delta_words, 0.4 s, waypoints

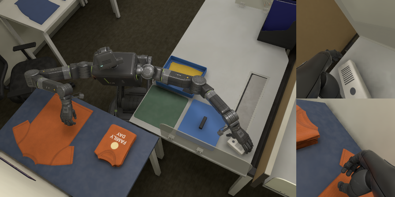R -635 1400 691, 0 100 0, -12 0 -99, 21, tips 15 29 125, 21 64 126, 4 65 125, -13 65 122, -28 67 109. L 370 1508 530, 0 100 0, -66 0 75, 96, tips 15 27 114, 21 -121 115, 4 -121 116, -12 -122 112, -28 -117 92. Base. Camera 1561, -10 86 50, 99 11 0

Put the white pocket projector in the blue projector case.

R right 0 open 1t500499500m500500501r500499500l500500500 L down 28t500500500i500500500m500500500r500500501l500500500 B500500500
